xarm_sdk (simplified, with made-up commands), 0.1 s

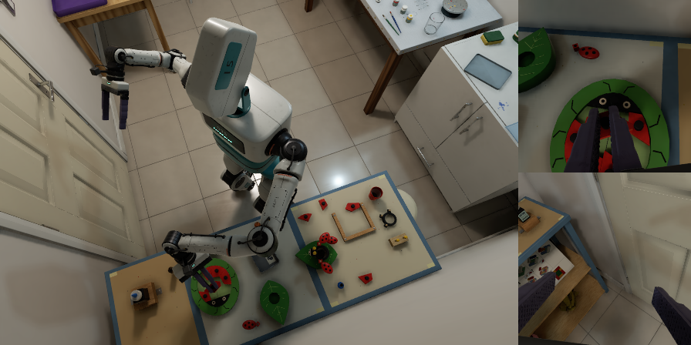R 368 -429 233, 68 34 -66, 11 -93 -36, 128. L 555 299 85, 10 63 -77, 99 -17 -1, 13. Base. Camera 458 495 1339, -26 -28 -92, -67 74 -3
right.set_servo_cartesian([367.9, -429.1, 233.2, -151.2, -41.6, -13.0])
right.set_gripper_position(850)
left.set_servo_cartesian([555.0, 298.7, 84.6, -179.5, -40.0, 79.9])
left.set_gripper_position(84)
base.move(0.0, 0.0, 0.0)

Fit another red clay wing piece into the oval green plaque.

right.set_servo_cartesian([367.8, -429.0, 233.4, -151.1, -41.6, -13.0])
left.set_servo_cartesian([569.7, 276.5, 68.2, -180.0, -39.4, 80.4])
left.set_gripper_position(1)
base.move(-0.1, 0.0, 0.0)
